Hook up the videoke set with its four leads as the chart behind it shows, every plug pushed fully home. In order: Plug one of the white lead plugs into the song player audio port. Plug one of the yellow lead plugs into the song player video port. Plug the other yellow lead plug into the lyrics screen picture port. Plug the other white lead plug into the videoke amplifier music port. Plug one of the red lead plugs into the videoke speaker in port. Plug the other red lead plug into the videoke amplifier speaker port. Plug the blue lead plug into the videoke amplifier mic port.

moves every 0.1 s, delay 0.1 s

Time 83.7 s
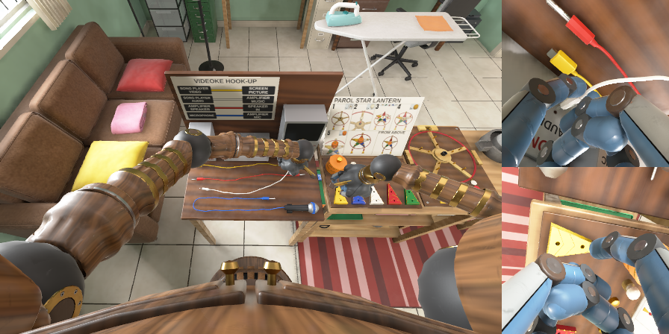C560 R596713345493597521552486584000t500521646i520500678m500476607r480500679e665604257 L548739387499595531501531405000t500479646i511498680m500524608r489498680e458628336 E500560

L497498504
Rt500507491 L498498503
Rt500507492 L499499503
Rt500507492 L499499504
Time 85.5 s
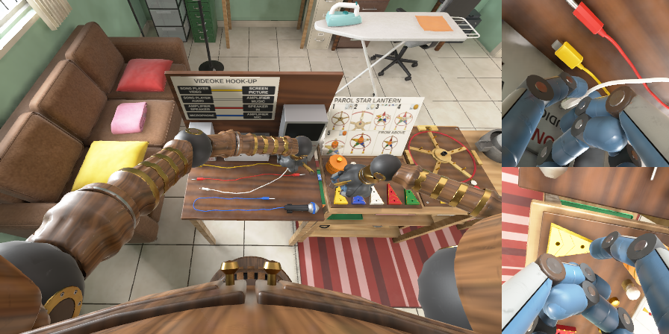C560 R596713345493597521552486584000t500521647i520500678m500476607r480500679e665604258 L548739390499595531501531405000t500479647i510500678m500524608r490500678e459628336 E500560

Lt500493491i487501493r513501493
Rt500507491 Lt500493492i485501492r516501491
Li483499490r517500489
Rt500507492 Li483498489r517499489
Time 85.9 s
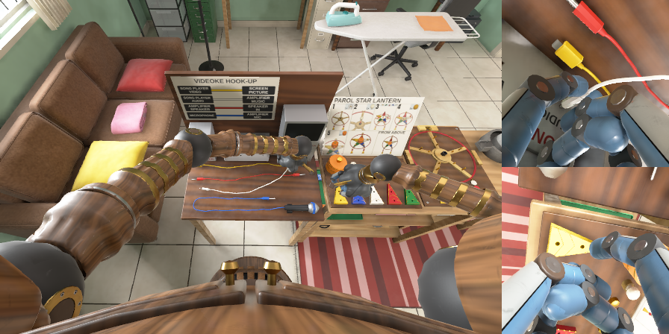C560 R596713345493598521552486584000t500521647i520500678m500476607r480500679e665604257 L548739390499595531501531405000t500480648i511502679m500524608r489501679e459628336 E500560

Rt500507492 L499499502t500492488i483496489r517497489
Rt500507492 L499498505
L499498507
Rt500508489 L499498508
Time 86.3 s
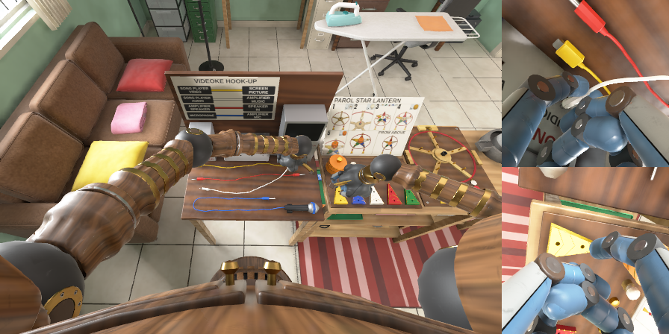C560 R596713345493597521552486584000t500520647i520500678m500476607r480500679e665604258 L548739392499595530501531405000t500479646i510502678m500524608r489501678e460627337 E500560

L498498509e506495502
L498497510
L498497511
L498497511t500492493i492491496r509491495
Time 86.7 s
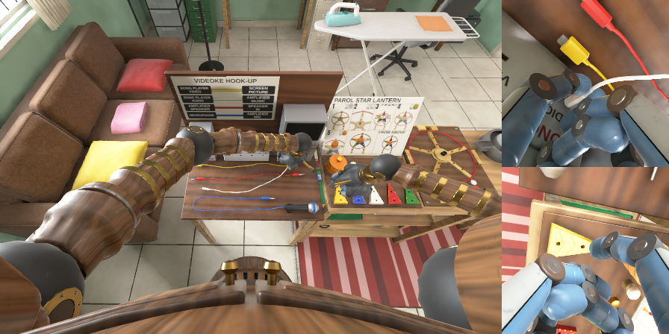C560 R596712345493597521552486584000t500521646i520500678m500476607r480500679e665604258 L548738394499595530501530405000t500480647i510506678m500524607r489506678e461626338 E500560

Rt500507491 L498498508t500492492i488487493r514487492
Rt500507492 Lt500492490i484487490r517487490
Rt500507492 Li483487489m500503504r517487489
Lm500504503
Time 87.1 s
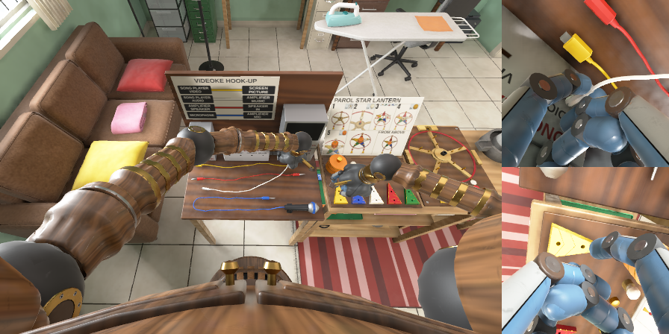C560 R596712345493597521552486584000t500521647i520500678m500476607r480500679e665604258 L548738395499595531501531405000t500479647i510505678m500523608r489505679e461626338 E500560

Rt500508489 Lm500504502
L498498505
L498498501
Rt500507490 L498499499t500492491i492492496m500501506r510492495
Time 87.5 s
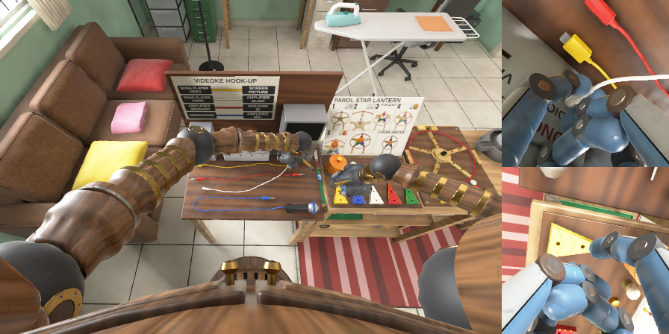C560 R596712345493597521552486584000t500521646i520500678m500476607r480500679e665604258 L548738394499595530501530405000t500480647i510504678m500525607r489504678e461626338 E500560

L498499497t500492492i489491493r515491492
Rt500507491 L498499495i485491490r515491491
Rt500507492 L498499494t500492489i483491489r517491490
Rt500507492 L498499496i483495489m500502505r517495489
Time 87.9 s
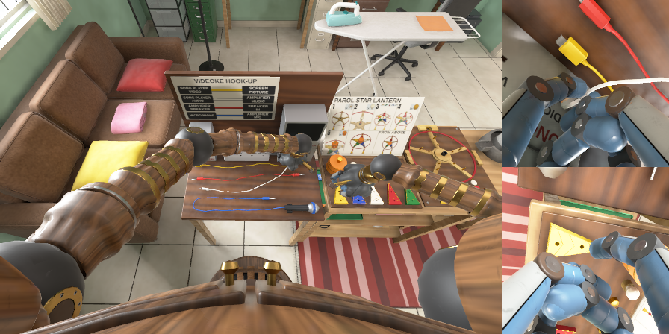C560 R596712345493598521552486584000t500521647i520500678m500476606r480500679e665604257 L548739392499595530501530405000t500480648i510496678m500523608r489496679e459627337 E500560

Rt500507492 Li483500489r517501489
hold
Rt500508489
L499498499t500493491i508500501r492500501
